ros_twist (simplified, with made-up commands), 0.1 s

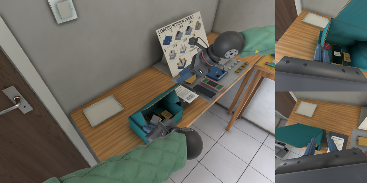R 843 -130 226, 50 41 -76, 63 -77 0, 37. L 775 88 106, 83 17 -53, 22 -98 2, 2. Base. Camera 462 251 639, 67 -30 -68, -48 -87 -9

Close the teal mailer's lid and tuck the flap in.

right_twist: {linear: {x: 0.078, y: 0.073, z: 0.083}, angular: {x: -0.18, y: 0.01, z: 0.68}}
right_gripper: {position: 0.050}
left_twist: {linear: {x: 0.000, y: 0.000, z: 0.000}, angular: {x: 0.00, y: 0.00, z: 0.00}}
left_gripper: {position: 0.004}
cmd_vel: {linear: {x: 0.000, y: 0.000}, angular: {z: 0.00}}
